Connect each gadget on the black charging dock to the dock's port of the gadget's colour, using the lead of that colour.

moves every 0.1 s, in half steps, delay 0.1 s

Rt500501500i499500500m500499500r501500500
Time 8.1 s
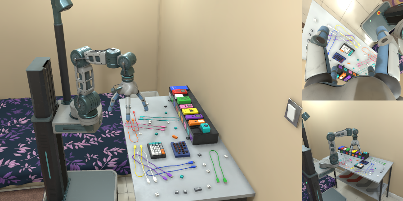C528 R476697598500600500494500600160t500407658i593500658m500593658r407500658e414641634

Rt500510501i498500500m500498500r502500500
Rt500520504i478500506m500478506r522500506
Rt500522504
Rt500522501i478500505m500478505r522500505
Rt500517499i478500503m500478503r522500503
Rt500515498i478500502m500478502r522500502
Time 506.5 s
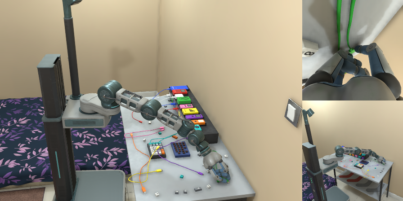C528 R603779558558566452551425458000t500521628i523500658m500481595r489500654e505712621

Ri490500499r489500505
Ri492500501r493500504
Ri492500500r499500501
Rr502500500
Ri497500499r504500499
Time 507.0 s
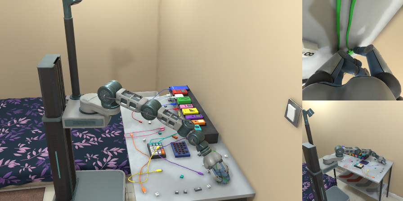C528 R604779559558566452551424459000t500521628i514500658m500481595r480500658e506712621

Ri501500498r506500498
Ri508500500r503500499
Ri508500500
Ri508500500r500500499
Ri510500500r498500500
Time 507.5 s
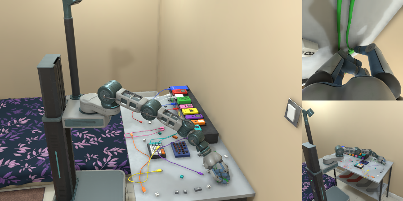C528 R603779558558566452551425458000t500521628i521500658m500481595r483500658e505712621

Ri509500501
Ri505500502r498500501
Ri497500502
Ri492500501
Ri492500501
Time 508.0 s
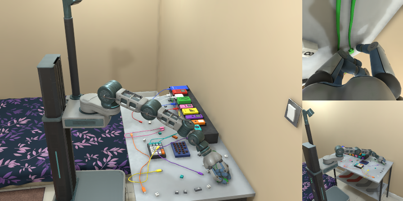C528 R604779559559566452551424459000t500521628i525500659m500481595r480500658e506711621

Ri491500500
Ri490500499
Ri491500497
Ri495500496
Ri505500499
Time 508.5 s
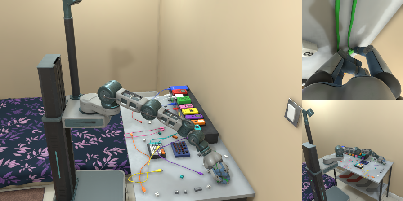C528 R604779558558566452551424458000t500521628i515500658m500481595r480500658e506712621

Ri508500500
Ri508500500
Ri505500501
Ri504500501
Ri500500501r499500501
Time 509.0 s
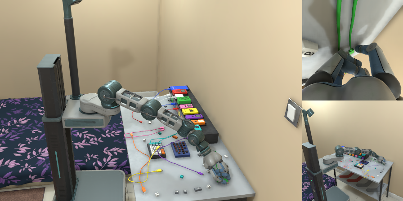C528 R603779558558566452551424459000t500521628i522500658m500481595r481500658e506712621

Ri498500502
Ri497500502
Ri503500502r492500501
Ri508500500r493500500
Rr495500500
Ri508500499
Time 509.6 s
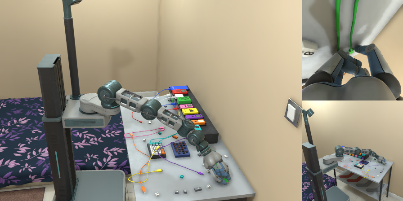C528 R603779558558566452551424458000t500521628i523500659m500481595r475500659e505711621

Ri508500499
Ri508500498r499500499
Ri502500500r499500499
Ri497500501
Ri494500501
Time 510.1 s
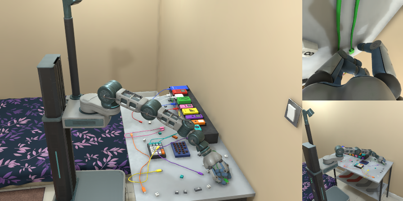C528 R604779558558566452551424459000t500521628i532500658m500481595r473500658e506712621

Ri492500501
Ri490500500r501500501
Ri489500500
Ri491500499
Ri496500498
